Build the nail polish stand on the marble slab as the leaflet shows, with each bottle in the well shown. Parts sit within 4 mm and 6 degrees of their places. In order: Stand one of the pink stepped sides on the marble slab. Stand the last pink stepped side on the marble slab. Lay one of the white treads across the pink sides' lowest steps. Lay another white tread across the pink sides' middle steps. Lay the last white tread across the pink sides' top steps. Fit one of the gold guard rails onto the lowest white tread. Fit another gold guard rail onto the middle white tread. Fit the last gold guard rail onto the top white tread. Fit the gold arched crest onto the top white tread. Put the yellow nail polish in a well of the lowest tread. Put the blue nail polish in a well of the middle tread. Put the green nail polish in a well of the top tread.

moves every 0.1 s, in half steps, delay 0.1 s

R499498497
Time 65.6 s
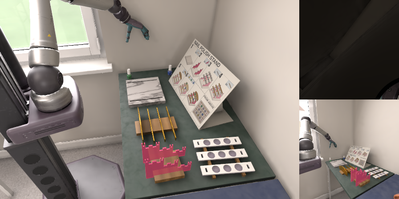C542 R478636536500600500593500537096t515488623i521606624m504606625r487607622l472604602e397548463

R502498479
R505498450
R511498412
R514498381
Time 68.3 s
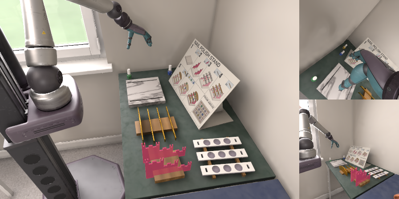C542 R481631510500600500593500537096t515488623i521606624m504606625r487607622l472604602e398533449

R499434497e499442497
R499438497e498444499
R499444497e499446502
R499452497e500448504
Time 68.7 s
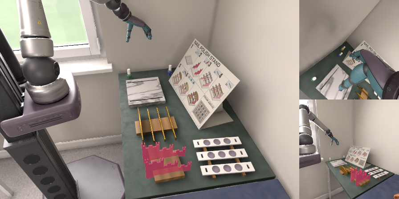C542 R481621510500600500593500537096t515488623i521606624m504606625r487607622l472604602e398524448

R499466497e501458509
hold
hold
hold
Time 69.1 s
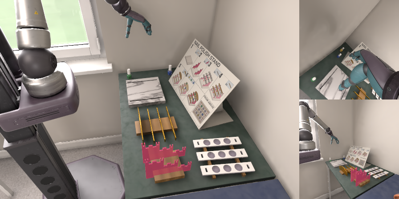C542 R481617510500600500593500537096t515488623i521606624m504606625r487607622l472604602e398519449

hold
hold
B506502500
B516506500
B526510500
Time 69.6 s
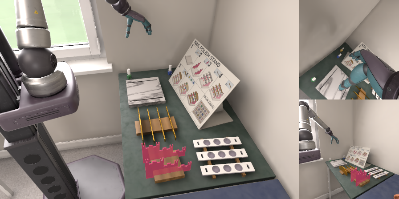C542 R482617510500600500593500537096t515488623i521606624m504606625r487607622l472604602e398519450

B526510500
B515506500
hold
hold
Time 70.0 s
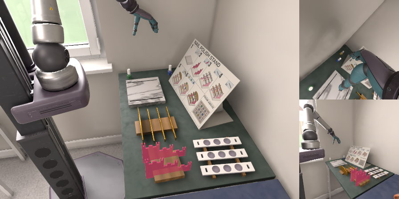C542 R490618518500600499593501537096t515488623i521606624m504606625r487607622l472604602e406519457

hold
hold
hold
hold
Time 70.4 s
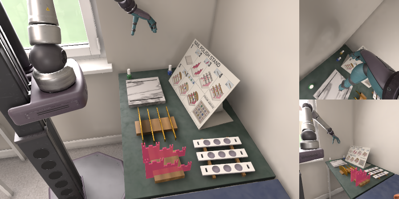C542 R489617517500600500593500537096t515488623i521606624m504606625r487607622l472604602e405519456

hold
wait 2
Ri501500500r500494501l500499500
Ri502500500m501500500r500467498l502482507
Rm502500500r502439474l505451500
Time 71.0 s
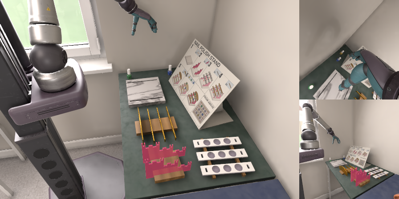C542 R489617517500600500593500537096t515488623i522605624m504606625r487602622l472602603e405519456

Ri502500500m502500500r502447453l507438474
Rr504472453l505458452
Rl503486463
Rr500499492l500502483
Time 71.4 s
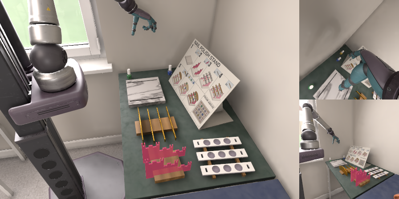C542 R489617517500600500593500537096t515488623i524605624m506606625r490540574l478537570e405519456

Rr500500498l500501496
R500494485500502500500t500510501i500486501m500489500r500501496l501501497
R503486460500508500500t500512501i500485501m500488500
R505484427500518500500t500514501i500488500m500488500
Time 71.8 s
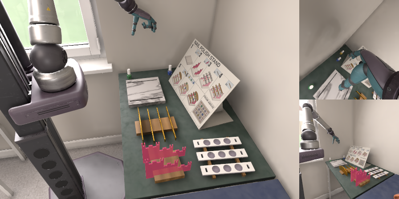C542 R489617516500600500593500536089t515494624i524596626m506600625r490540568l479539561e405518455

R506490391500532500500t500512500i500489500m500488500
R508502366500542500500t500512500i500488500m500488500
R508514353500550500500t500512500i500488500m500488500
R510522349500552500500t500511500i500488500m500488500
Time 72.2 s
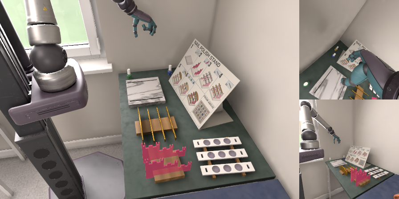C542 R490616503500600500597500524061t515508624i524583626m506586625r490540566l479539560e401516452

R511526347500552500500t500510500i500488500m500488500
R511528347500552500500t500509500i500489500m500488500
R511530347500554500500t500510500i500494500m500493500
R510532349500554500500t500509500i500497500m500494500
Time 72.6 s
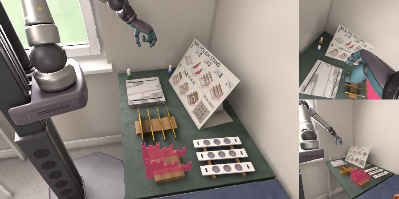C542 R492620476500600500600500492030t515522625i524566626m506569626r490540566l479539560e396517451

R510534349498554499500t500504500
R510536349498552499500t500501499i500498499m500498499
R510538349498552499500t500506498i499496499m500496499r500500498l500500498
R511538352500552500500t500501500i499500500m500499500r500500499l500499500
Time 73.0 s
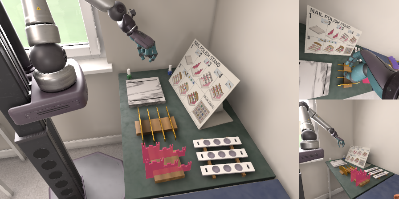C542 R494626453500600500593500464021t515528624i524563625m506565625r490540566l479539560e399519456

R509540351500552500500i500501501
R509542351500552500500r500500501l500500501
R509542351500552500500
R509544351500552500500
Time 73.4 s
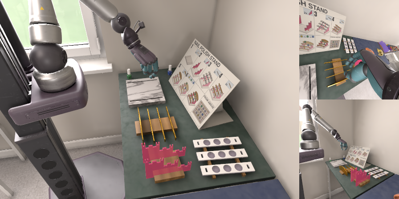C542 R495632430500600501579500439020t515529624i524564626m506564625r490540566l479539560e410522461

R510544354500552500500
R508546353500552500500
R508548353498554499500
R508550353498554499500
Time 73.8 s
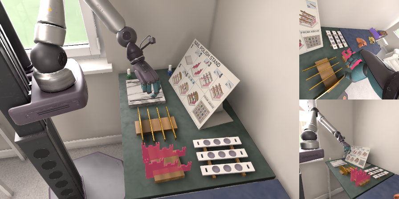C542 R497638410500600501562501421020t515529624i524564626m506564625r490540566l479539560e424525463

R509554355500552500500
R509556357500552500500
R508560359500550500500
R507562374500544500500
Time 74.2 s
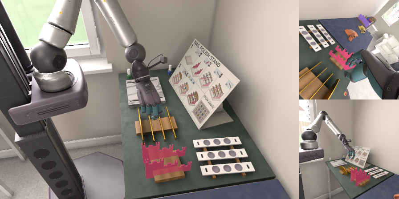C542 R499648385500600501534500406020t515529624i524564626m506564625r490540566l479539560e452534457

R505560401500530500500
R501548432
R500530461
R499516480
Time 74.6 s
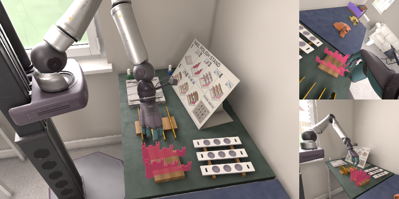C542 R500656371500600501518501402020t515529624i524564626m506564625r490540566l479539560e465540451

hold
hold
hold
hold
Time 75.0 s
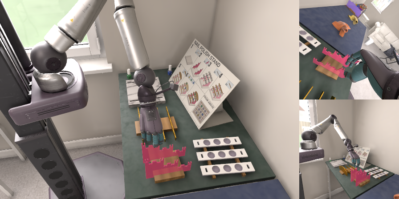C542 R501658368500600500517500402020t515529624i524564626m506564625r490540566l479539560e467542449

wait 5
R496500499
hold
hold
hold
R498520499
R498538499
